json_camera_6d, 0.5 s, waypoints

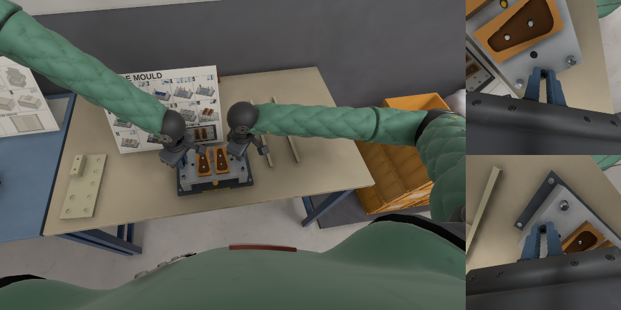R 27 2 803, 0 50 87, -50 75 -43, 12. L -173 29 786, -2 50 86, -52 73 -44, 12. Base. Head -9 60. Camera 1655, 0 -50 -87
{"right": {"position": [0.027, 0.002, 0.803], "rotation": [0.867, 0.432, -0.247, -0.498, 0.754, -0.429], "gripper": 0.012}, "left": {"position": [-0.173, 0.029, 0.786], "rotation": [0.854, 0.456, -0.249, -0.520, 0.733, -0.439], "gripper": 0.012}, "base": [0.000, 0.000, 0.000], "head": [-0.154, 1.041]}

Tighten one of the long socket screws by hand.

{"right": {"position": [0.027, 0.004, 0.803], "rotation": [-0.026, 0.867, -0.498, -1.000, -0.022, 0.015], "gripper": 0.000}, "left": {"position": [-0.171, 0.029, 0.787], "rotation": [-0.066, 0.867, -0.495, -0.998, -0.065, 0.020], "gripper": 0.000}, "base": [0.000, 0.000, 0.000], "head": [-0.153, 1.040]}
